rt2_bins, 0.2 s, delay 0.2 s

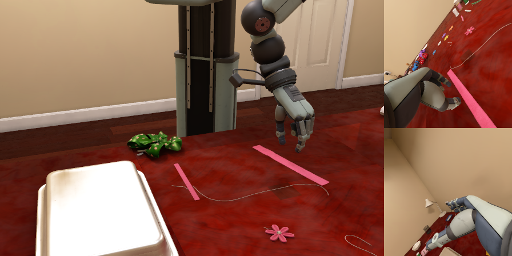R 489 -79 429, 51 86 -6, 86 -51 8, 81, tips 13 -10 103, 18 89 104, 3 90 105, -11 90 102. L 373 393 42, 0 2 -100, -54 -84 -2, 19, tips 12 -17 105, 13 -61 105, 5 -37 62, -8 -34 56. Camera 1124 526 395, -83 -39 -40, -43 90 0

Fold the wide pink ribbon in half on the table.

0 128 128 128 128 128 128 0 128 128 128 128 128 128 128 128 128 128 128 128 129 128 120 128 128 128 193 128 128 128 128 128 128 128 128 128 128 128 128
